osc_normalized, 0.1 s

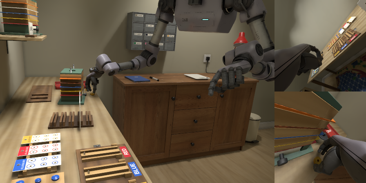R 395 -503 35, 0 0 -100, 2 -100 0, 40, tips 15 20 124, 23 74 125, 5 75 125, -11 40 66, -27 37 59. L 472 388 220, 43 30 -85, -90 25 -36, 0, tips 32 -78 94, 26 -110 121, 5 -40 64, -11 -38 59, -27 -36 54. Base. Camera 1122 654 396, -68 -69 -26, -72 69 5

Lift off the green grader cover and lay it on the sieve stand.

[0.001, -0.007, 0.134, -0.001, -0.002, 0.067, 0.13, 0.000, 0.000, 0.000, 0.000, 0.000, 0.000, 0.000, 0.000, 0.000, 0.000, 0.000, 0.000, 0.000, 0.000, 0.000, 0.000, 0.000, 0.000, 0.000, 0.000, 0.000, 1.00, 0.000, 0.000, 0.000, 0.000, 0.000, 0.000, 0.000, 0.000, 0.000, 0.000, 0.000, 0.000, 0.000, 0.000, 0.000, 0.000, 0.000, 0.000]
